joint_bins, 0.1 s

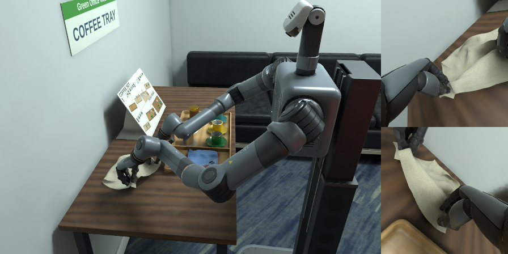R joints 39 41 -60 87 26 -49 53, 643 -132 17, 0 2 -100, 99 17 0, 18, tips 16 28 124, 25 62 125, 6 64 124, -14 63 121. L joints 47 29 -58 77 28 -57 53, 682 61 60, -1 -2 -100, -99 13 1, 0, tips 16 -39 125, 24 -54 125, 6 -53 125, -13 -47 121. Torso joints 699. Base. Camera 260 1018 868, 15 -86 -49, -99 -16 -2

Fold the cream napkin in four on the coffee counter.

128 128 128 129 128 127 128 18 128 129 128 128 127 127 128 127 128 128 127 128 128 128 128 128 128 128 128 0 128 128 128 128 128 128 128 128 128 128 128 128 128 128 128 128
